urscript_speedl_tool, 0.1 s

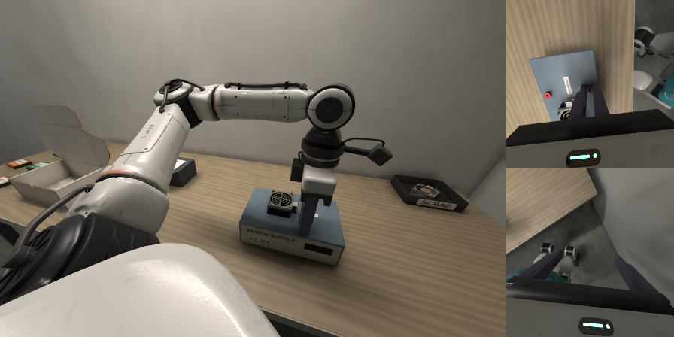R 448 93 -156, 0 100 0, 58 0 -81, 128. L 118 306 269, 0 100 0, -28 0 -96, 14. Base. Head 54 30. Camera 399, 0 50 86, 100 0 0

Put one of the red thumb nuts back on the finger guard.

speedl(in_tool([0.000, 0.000, 0.000, 0.00, 0.00, 0.00]), a=5) # right
rq_move(0) # right
speedl(in_tool([0.000, 0.000, -0.060, 0.00, 0.00, 0.00]), a=5) # left
rq_move(254) # left
set_base([0.000, 0.000, 0.00])
set_head([0.00, 0.00])
